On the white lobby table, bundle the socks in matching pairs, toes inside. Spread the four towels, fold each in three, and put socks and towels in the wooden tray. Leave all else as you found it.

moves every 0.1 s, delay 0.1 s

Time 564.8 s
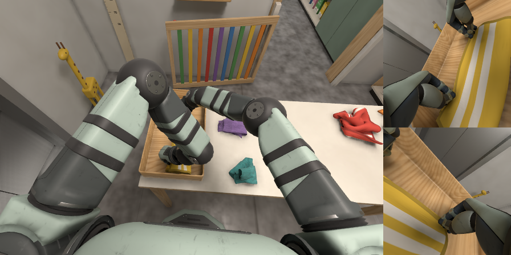C559 R482666356507600498403507525000t511541602i518538604m503540605r489538602e539581303 L480667313506600497587493451000t511461602i517463604m507458606r490461602e477559306 E505558

Li498514492
hold
hold
L501501499
R500501499 L500501499
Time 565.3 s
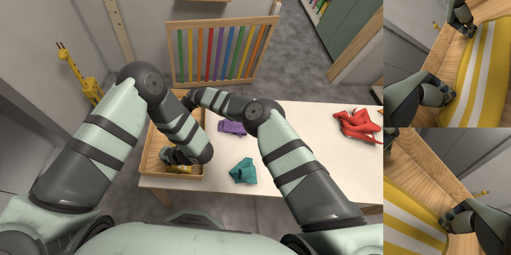C558 R482667356507600498403507525000t511541602i518538604m503540605r489538602e539581303 L480667313506600497587493451000t511460602i518463604m507458606r490462602e476560307 E505558

R497501499 L496501499
R493500499 L492501500
R490500499 L489500500
R489500499 L488500500
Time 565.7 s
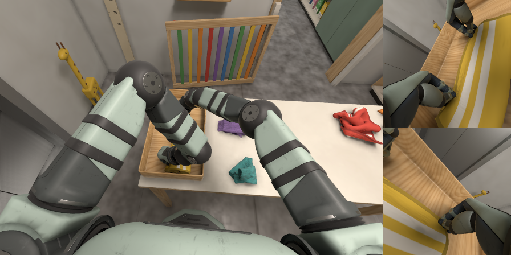C558 R480667357507600498403507525000t511541602i518538604m503540605r489538602e537582302 L478668313506600497587493451000t511460602i518463603m507458606r490462602e475560307 E505558

R489500499 L488500500
R490500499 L490500500
R494500499 L494500499
hold
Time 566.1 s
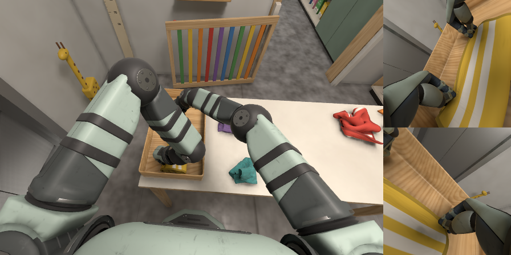C559 R476667357507600498403507525000t511541602i518538604m503540605r489538602e532584301 L474667313506600497587493451000t511460602i518463604m507458606r490462602e472559308 E505558

hold
hold
R500493498t504518490i498489494m501495497r500503501 L499493499t504482491i498510495m497508495r499497501
R500487498t502498499i500506501m500509501r499512502 L499485499t502502500i500494501m497495499r498485502
R501483499t502476503i502525503m499526501r499528501 L500481499t501525503i500474503m499478500r498472501
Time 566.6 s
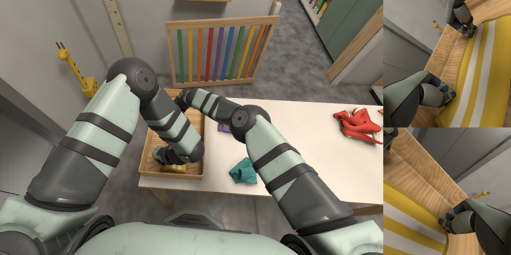C559 R476666357507600498403507525000t511541602i518538604m504540605r489539602e533583301 L473666313506600497587493451000t511460602i518463604m506458606r490462602e472558308 E505558

R502481498t502470503i501530502m500527501r499527500 L501480499t502533503i501469502m500473500r500471499
R509474497501502501500t501469502i500523500m500519500r501518499 L501474500501503501500i500475501m500480500
R517467496501503502500i498514498m500512499r502508498 L503468502501506502500t501517500i499485499m500487499r502490498
R521463495501504503500m500506499r501506499e537471505 L504465502502508503500i499493499r501495499
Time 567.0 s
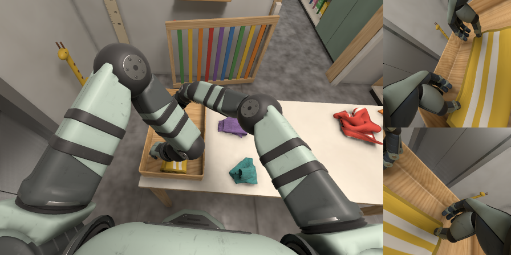C559 R477658356506600499404507526038t513515605i519565607m503566606r488566604e538575303 L474657313505600497586494449040t512486605i519435606m504434606r488432603e470550306 E505558

R521463495501504504500e535475502 L504465502502508503500
R520464495501504503500t500499500i500502500e531476499 L504465502502508503500r500499500
R520467495500504503500e529476496 L503467502502508502500e500468480
R525475494501508502500e533480494 L501475502502512502500e502473482
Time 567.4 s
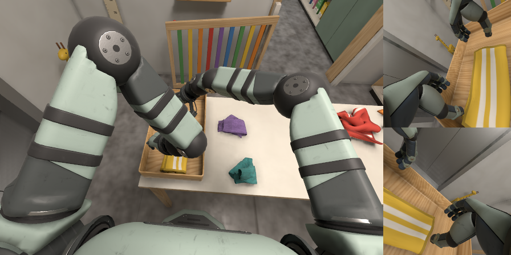C559 R486641355501600500405501533053t512506605i517572605m503572605r489572603e556560303 L475641315501600500579499439053t513493605i518428606m504428605r489427602e469534299 E505558

R532485491501511502500 L501485502502516502500
R535492490501513502500 L501492503501517501500
R536492491501514502500 L501492504501517501500
R535492491501514501500 L500492503502518501500
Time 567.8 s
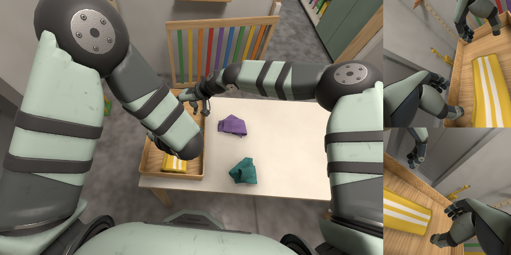C558 R498635352498600502411498545053t512506605i518572605m503572605r489572603e568555300 L475635317499600502565502424053t513494605i518428606m504428605r489428602e469529296 E505558

R534492490501514501500 L499492502502518501500
R534491490501514501500 L499492502502518501500
R535491490501514502500 L500492502502518501500
R535492491501513502500e531498482 L500492502502517501500
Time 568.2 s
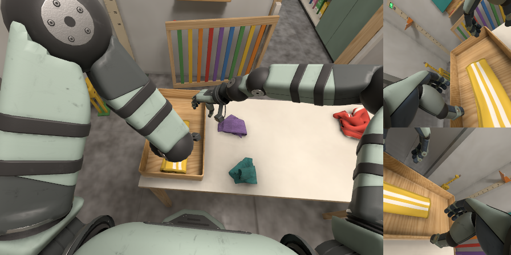C559 R513632348497600504422495563053t512506605i518572605m503572605r489572603e582551294 L475632318498600505543505410053t513494605i518428606m504428605r489428602e465526294 E505558

R534492491501513501500e530499481 L500492503502517501500
R533492491501513501500 L500492503502517500500
R532492491501513501500 L499492502502517500500
R519495494500508501500 L499495500501510501500
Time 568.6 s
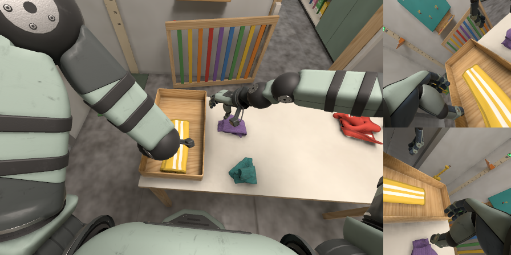C559 R529628344495600507438492578053t512506605i518572605m503572605r489572603e598549283 L475628320499600508516508402053t513494605i518428606m504428605r489428602e455523294 E505558

hold
R500500499 L499500500500500500500
L499500500
hold
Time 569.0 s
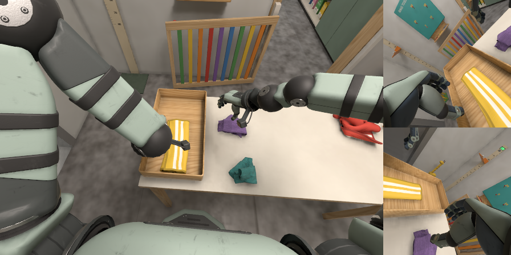C558 R533627344495600507442491581053t512506605i518572605m503572605r489572603e599549282 L475628321499600509510509401053t513494605i518428606m504428605r489428602e454522294 E505558

hold
hold
hold
R498499499
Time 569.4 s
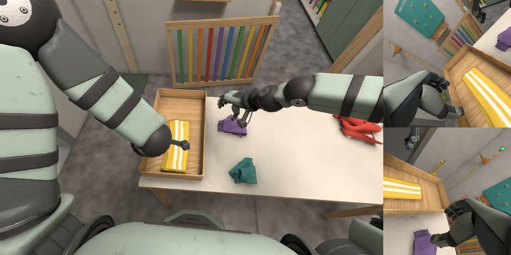C558 R533628343495600507442491581053t512506605i518572605m503572605r489572603e599549282 L475628321499600509510509401053t513494605i518428606m504428605r489428602e454522294 E505558

hold
hold
hold
B500498500
B500494500
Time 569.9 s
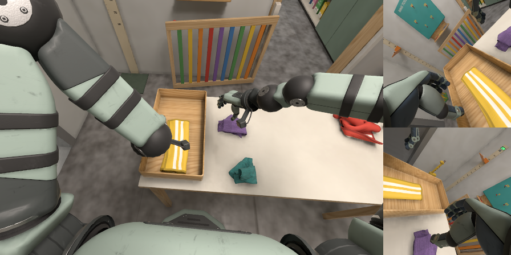C559 R532627343495600507442491581053t512506605i518572605m503572605r489572603e599549282 L475628321499600509510509401053t513494605i518428606m504428605r489428602e454522294 E505558

B500487500
B500480500
R503500499 B499473500
B499466500
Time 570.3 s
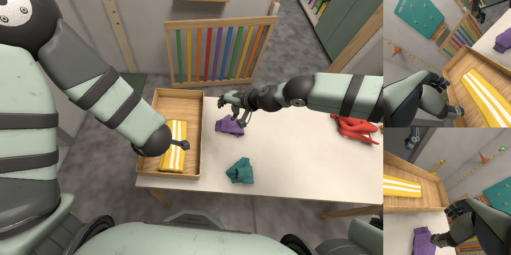C559 R533627343495600507442492581053t512506605i518572605m503572605r489572603e600549282 L476628321499600509510509401053t513494605i518428606m504428605r489428602e455522293 E505558

B499460500
B499454500
B499450500
B499445500
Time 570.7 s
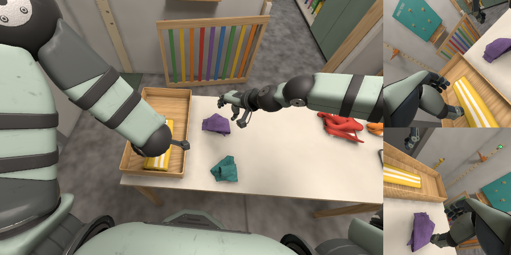C559 R533628343495600507442491581053t512506605i518572605m503572605r489572603e600549282 L476628321499600509510509401053t513494605i518428606m504428605r489428602e454522294 E505558

B499441500
B499438500
B499435499
B499433499
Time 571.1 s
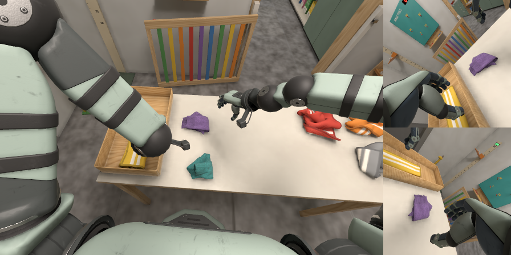C559 R532628344495600507442491581053t512506605i518572605m503572605r489572603e599549282 L476628321499600509510509401053t513494605i518428606m504428605r489428602e454522294 E505558

B499433500
B499433500
B498432500
B498433500
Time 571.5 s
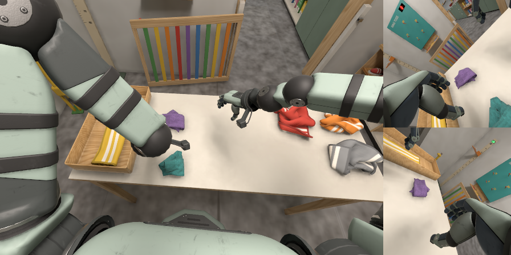C558 R532628344495600507442491581053t512506605i518572605m503572605r489572603e599549282 L475628321499600509510509401053t513494605i518428606m504428605r489428602e453522294 E505558

B499436500
B499438499
B499441500
B499445500
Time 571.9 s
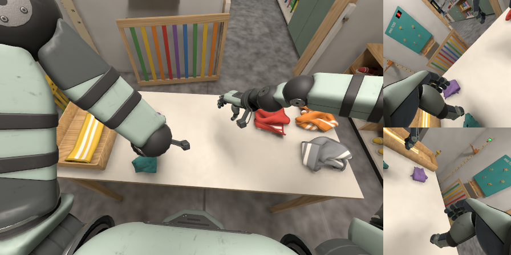C558 R532628344495600507442491581053t512506605i518572605m503572605r489572603e602549282 L475628321499600509510509401053t513494605i518428606m504428605r489428602e456522293 E505558

B499452500
B499456500
B499462500
B500467500
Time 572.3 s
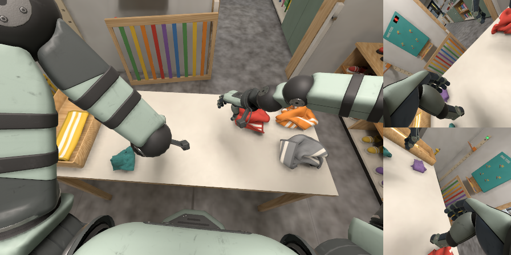C558 R532628344495600507442491581053t512506605i518572605m503572605r489572603e598549283 L475628321499600509510509401053t513494605i518428606m504428605r489428602e452522294 E505558

B500474500
B500481500
B499488500
hold
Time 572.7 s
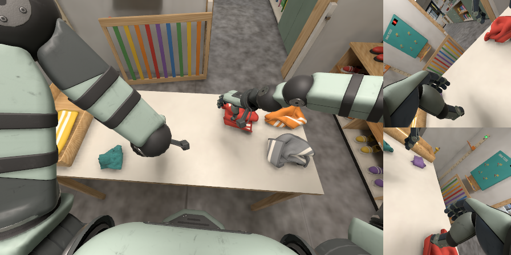C558 R532628344495600507442491581053t512506605i518572605m503572605r489572603e598549282 L475628321499600509510509401053t513494605i518428606m504428605r489428602e452522294 E505558

hold
hold
hold
hold
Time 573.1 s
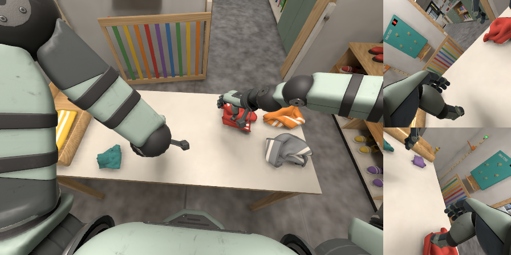C558 R532627344495600507442491581053t512506605i518572605m503572605r489572603e599549283 L475628321499600509510509401053t513494605i518428606m504428605r489428602e454522294 E505558

hold
hold
hold
hold
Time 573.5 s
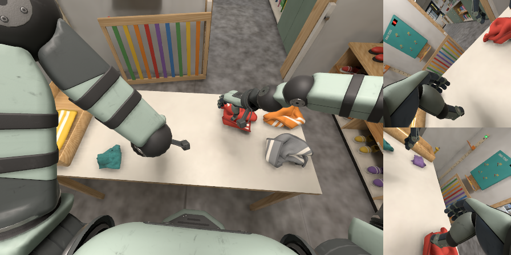C558 R532628344495600507442491581053t512506605i518572605m503572605r489572603e599549282 L475628321499600509510509401053t513494605i518428606m504428605r489428602e453522294 E505558

E493497
E473489
E450480
E439475
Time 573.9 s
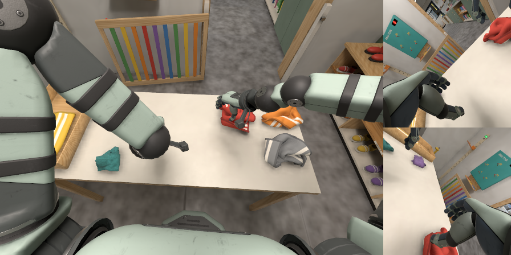C558 R529628344495600507440491579053t512506605i518572605m503572605r489572603e597549285 L473628320499600509513509401053t513494605i518428606m504428605r489428602e452523292 E503557

E450480
hold
hold
hold
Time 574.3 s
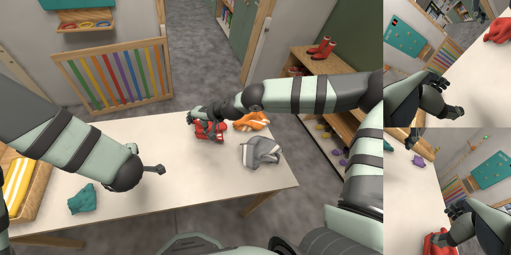C553 R504629347493600505424491564053t512506605i518572605m503572605r489572603e583551304 L454629311497600508534509406053t513494605i518428606m504428605r489428602e440524279 E491552

hold
hold
hold
R509508500503507502500t500501500i500499500m500499500 L496499506501506500500
R518517501505514503500t500504500i500496500m500496500r500496500 L492498512501512500500
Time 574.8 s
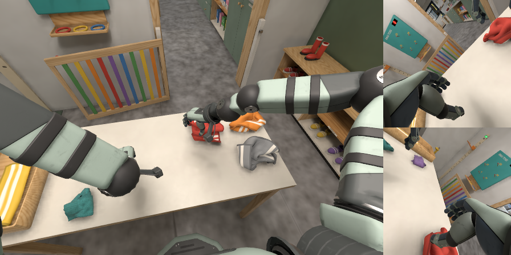C552 R502630347493600505423491563053t512506605i518572605m503572605r489572603e582551305 L453630310497600508535509407053t513494605i518428606m504428605r489428602e439524278 E490552

R521521501506517504500t500505500i500495500m500495500 L490497515501514500500
R520520501506516504500i500495500m500495500r500495500 L489497515501514500500
R521521500506516504500t500504500i500495500m500495500r500495500 L490497516502514500500
R522520501506517504500t500504500i500495500m500495500r500495500 L490497515502515500500
